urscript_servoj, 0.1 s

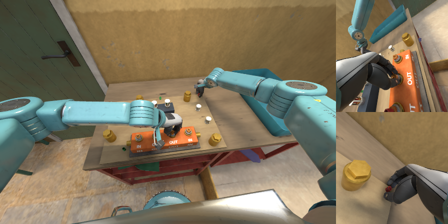R joints 84 34 -95 58 58 -43 49, 690 -291 30, 0 0 -100, 99 -12 0, 24, tips 15 27 124, 24 66 125, 6 67 126. L joints 85 20 -95 115 49 -58 44, 398 -62 93, 0 0 -100, -50 87 -1, 13, tips 15 -32 124, 24 -59 126, 6 -62 125. Torso joints 267. Base. Head -8 51. Camera 159 -10 536, 62 -8 -78, -13 -99 0
servoj([1.4654, 0.5870, -1.6554, 1.0195, 1.0055, -0.7573, 0.8535]) # right
rq_move(190) # right
set_thumb([0.015, 0.027, 0.124]) # right
set_index([0.024, 0.066, 0.125]) # right
set_middle([0.006, 0.067, 0.126]) # right
servoj([1.4804, 0.3463, -1.6573, 2.0076, 0.8487, -1.0109, 0.7657]) # left
rq_move(221) # left
set_thumb([0.015, -0.032, 0.124]) # left
set_index([0.024, -0.059, 0.126]) # left
set_middle([0.006, -0.062, 0.125]) # left
set_torso([0.267])
set_base([0.000, 0.000, 0.0000])
set_head([-0.1320, 0.8928])

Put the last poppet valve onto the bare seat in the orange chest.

servoj([1.4652, 0.5855, -1.6554, 1.0198, 0.9988, -0.7621, 0.8666]) # right
rq_move(191) # right
set_middle([0.006, 0.067, 0.125]) # right
rq_move(255) # left
set_thumb([0.016, -0.038, 0.123]) # left
set_index([0.023, -0.056, 0.125]) # left
set_middle([0.006, -0.058, 0.124]) # left
set_head([-0.1308, 0.8919])
